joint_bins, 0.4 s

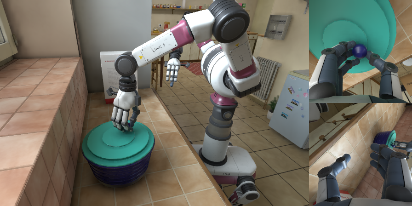R joints 150 42 42 142 132 12 159, 358 -23 201, 12 73 -67, 10 66 74, 47, tips 0 -33 145, 23 31 147, 0 31 147, -23 31 147. L joints 154 27 2 90 -33 -58 61, 548 411 181, 4 6 -100, -55 -83 -7, 25, tips 0 20 144, 23 -19 146, 0 -23 147, -23 -7 142. Torso joints 217. Camera 441 964 567, 1 -89 -46, -100 -3 2

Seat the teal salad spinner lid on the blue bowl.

129 128 128 129 128 128 128 94 128 128 128 128 128 128 128 128 128 128 128 128 131 127 127 129 129 128 128 22 128 128 128 128 128 128 128 128 128 128 128 128 128
